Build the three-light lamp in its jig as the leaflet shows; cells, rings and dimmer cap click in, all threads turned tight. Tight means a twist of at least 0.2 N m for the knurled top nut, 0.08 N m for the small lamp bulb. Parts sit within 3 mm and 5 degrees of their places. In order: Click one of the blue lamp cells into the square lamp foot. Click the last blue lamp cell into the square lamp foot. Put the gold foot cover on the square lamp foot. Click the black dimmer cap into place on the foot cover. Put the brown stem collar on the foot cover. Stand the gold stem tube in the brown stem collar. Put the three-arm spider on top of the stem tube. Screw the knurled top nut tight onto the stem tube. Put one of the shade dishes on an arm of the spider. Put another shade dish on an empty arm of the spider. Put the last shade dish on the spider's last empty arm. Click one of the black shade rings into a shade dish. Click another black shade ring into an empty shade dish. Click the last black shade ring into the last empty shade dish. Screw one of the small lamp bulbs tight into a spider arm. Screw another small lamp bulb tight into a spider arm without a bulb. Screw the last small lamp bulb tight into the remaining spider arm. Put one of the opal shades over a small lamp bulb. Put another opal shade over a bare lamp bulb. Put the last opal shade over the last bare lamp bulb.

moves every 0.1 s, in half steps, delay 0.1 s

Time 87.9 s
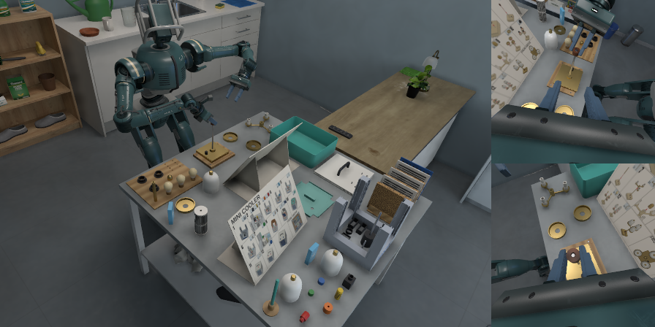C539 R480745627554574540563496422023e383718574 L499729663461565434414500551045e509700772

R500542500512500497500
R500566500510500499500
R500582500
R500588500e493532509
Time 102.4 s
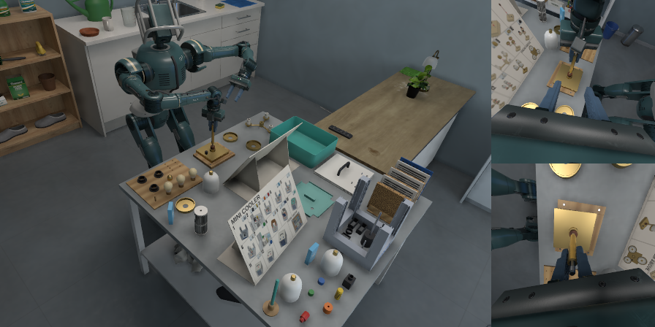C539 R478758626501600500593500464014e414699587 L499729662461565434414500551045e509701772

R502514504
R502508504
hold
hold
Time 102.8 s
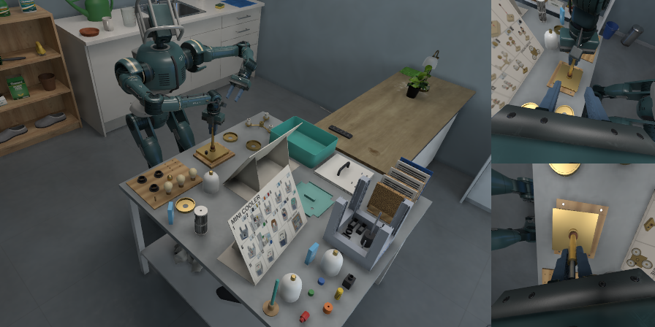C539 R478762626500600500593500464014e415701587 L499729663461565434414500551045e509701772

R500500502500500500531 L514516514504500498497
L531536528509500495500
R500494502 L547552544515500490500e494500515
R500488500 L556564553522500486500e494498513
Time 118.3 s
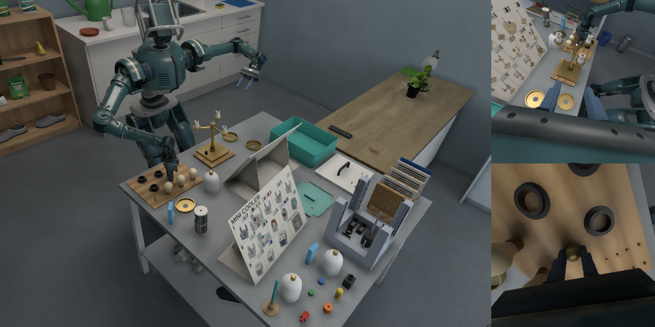C539 R430795567500600500452500588026e359720573 L512724684458557429414500551044e499701787

hold
R500492500
R500480500
R503460504500492498500
R509442511502482500500
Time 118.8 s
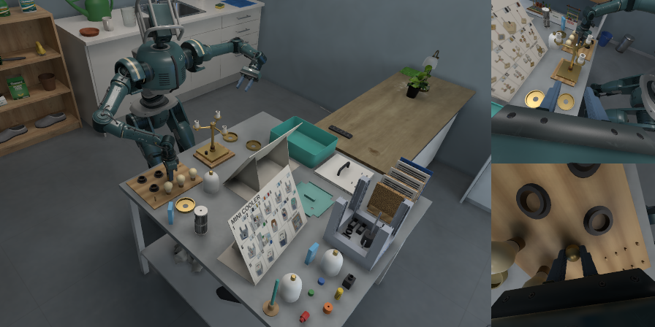C539 R430793567500600500452500588025e358719573 L512724684458557429414500551044e499701787

R517430522502466500500
R530422534500444500500e521472492
R535420542500430500500e533468492
R533424542500426500500
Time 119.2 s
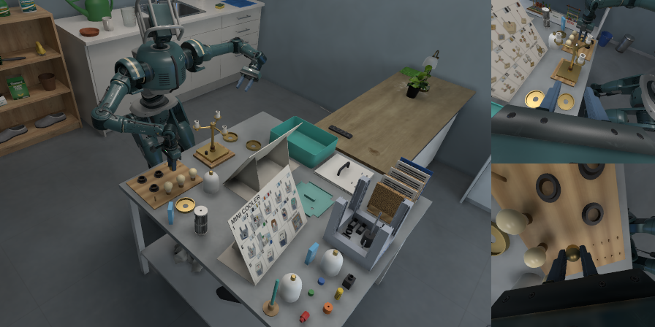C539 R434779572500600500430500571025e360714572 L512724684458557429414500551044e499701787

R531430540502426500500
R532432538502424500500
R530434536500424498500
R528436534500424498500
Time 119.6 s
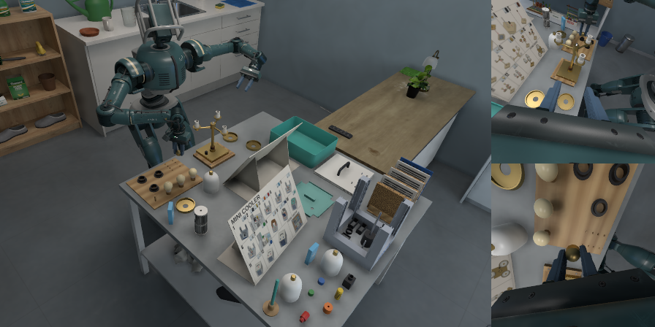C539 R441763581500600500402500522025e368709571 L512724684458557429414500551044e499701787

R528440534502426500500
R528442534502426500500e542472503
R530442536500426500500e542470503 L500500500
R533446540500426498500e546478505
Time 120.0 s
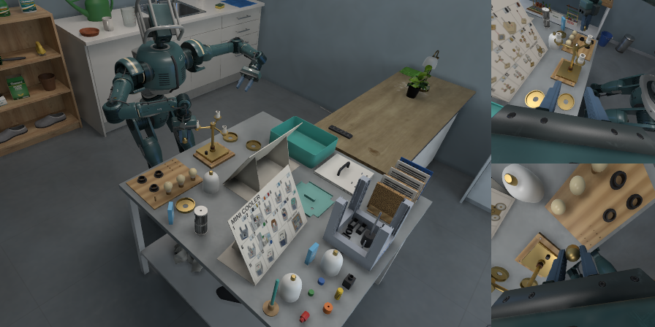C539 R448749589500600500407500464025e376704571 L512724684458557429414500551044e499701787

R539454547502424500500e551484510
R542464551502424500500e561480515
R547480558500426498500
R553490565500426498500
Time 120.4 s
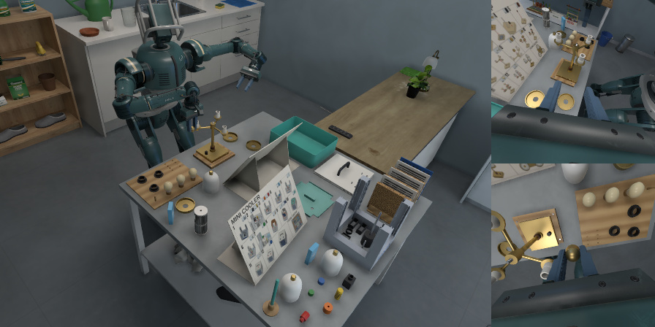C539 R455739598500600500436500424025e388699573 L512724684458557429414500551044e499701787

R556496569500426498500
R560498574502426498500
R554500569502436500500
R542500553500454500500
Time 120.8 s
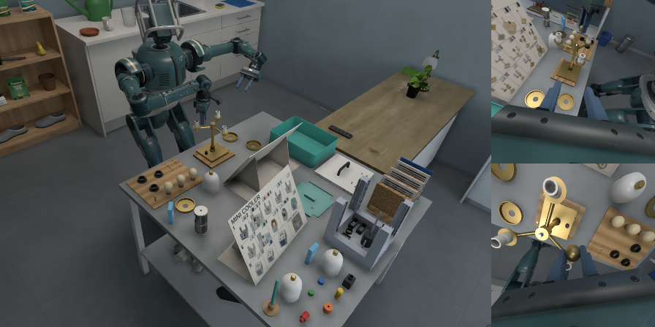C539 R469737615501600500495500400025e404698580 L512724684458557429414500551044e499701787

R528500536500472498500e532492522
R518500520500486498500
R509500511500494500500
R503500504500496500500
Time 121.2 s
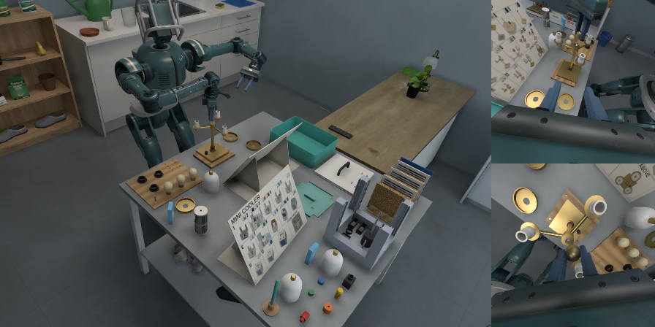C539 R476737624501600500520500402025e413697586 L512724684458557429414500551044e499701787

hold
hold
hold
hold
R505508507
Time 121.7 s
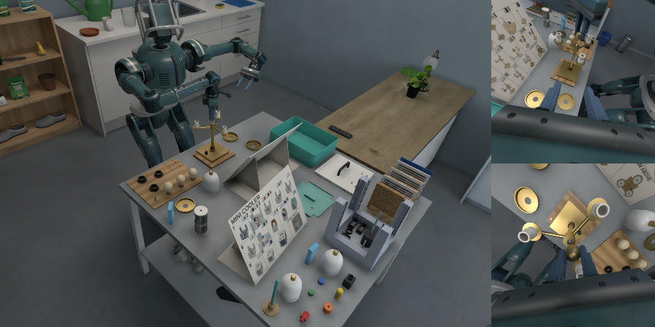C539 R476737624501600500522500402025e413697586 L512724684458557429414500551044e499701787

R510516513
R507518511
R502514504
R500514500
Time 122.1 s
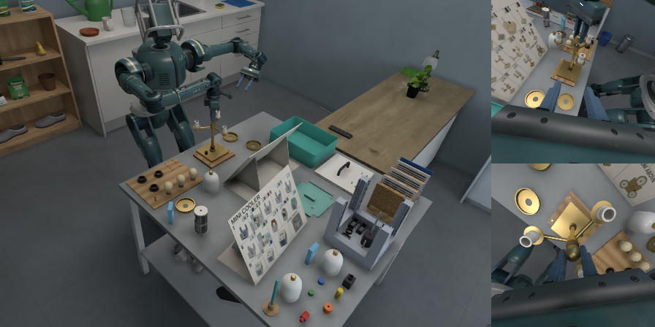C539 R478740626500600500522500402025e415699587 L512724684458557429414500551044e498701787

R500514500
R500514500
R500512500
R500508500
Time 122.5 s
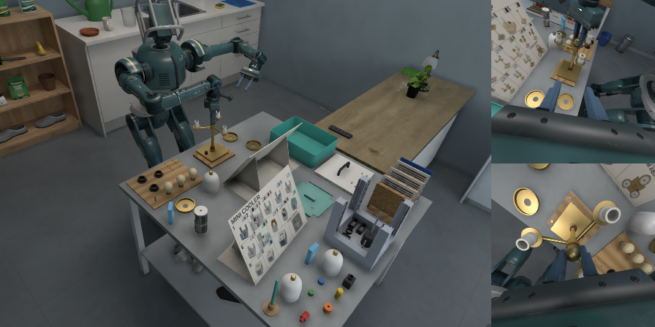C539 R478743626501600500522500402025e415700587 L512724684458557429414500551044e498701787

hold
hold
R498500500500550500500
R498500500500598502500
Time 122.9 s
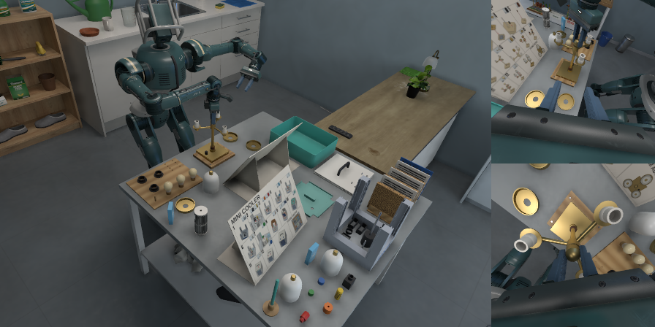C539 R478744626501600500522500402025e415701587 L512724684458557429414500551044e498701787

R498500500500612502500e502498500
R500500500498612502500
R500500498498614502500
R498500498498614502500e502496500
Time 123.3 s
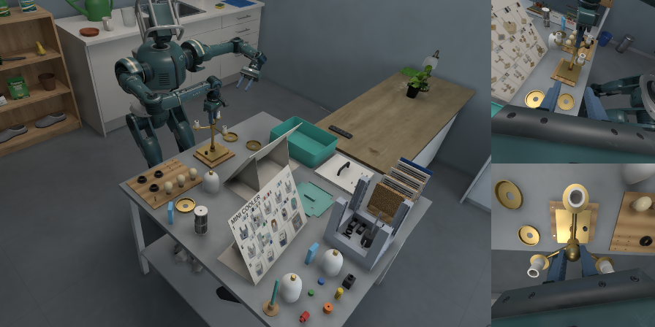C539 R478744626501600501446501416025e415701587 L512724684458557429414500551044e499701787

R498500498498614502500
R498500498498614502500
R498500498498614504500e504494502 Le500502500
R498500498498612504500
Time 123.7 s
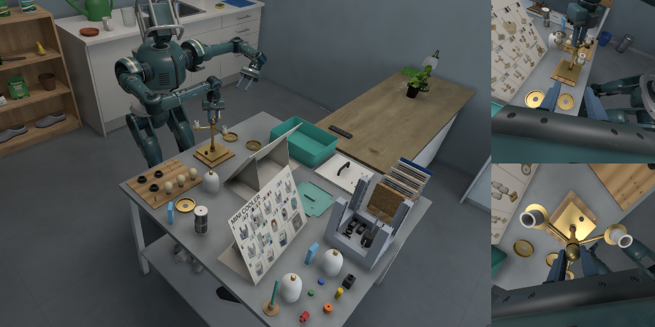C539 R478744627502600501401502488025e415701587 L512724684458557429414500551044e498701787

R498500498498612504500
R498500498498614504500
R498500498500614504500e500494502
R498500498500612502500
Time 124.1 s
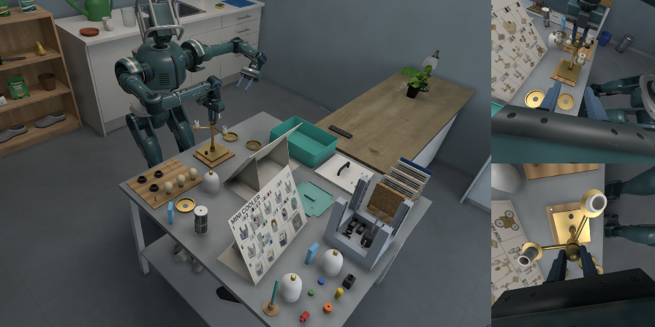C539 R478744626501600500427501568025e415701587 L512724684458557429414500551044e498701787

R498500498500612502500
R498500498500614502500
R498500498498614502500
R498500498498614502500e500496500
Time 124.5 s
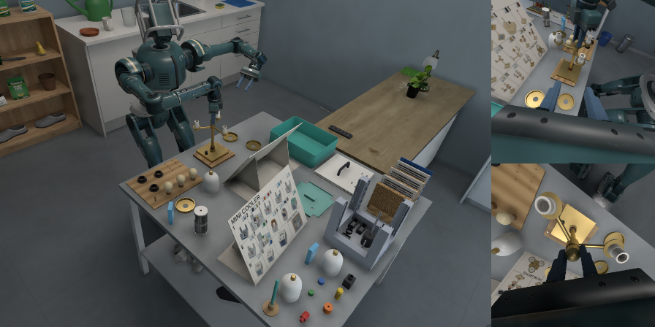C539 R478744626501600501504499600025e415700587 L512724684458557429414500551044e498701787

R496500498498614502500
R496500498498612502500
R498500498498612502500e500494500 Le500502500
R498500498498614502500
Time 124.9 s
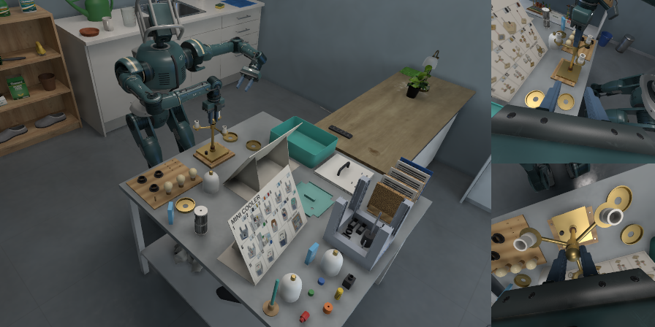C539 R478744626501600501579499561025e415701587 L512724684458557429414500551044e498701787

R498500500498612504500
R498500500498606504500
R498500500498566502500
hold
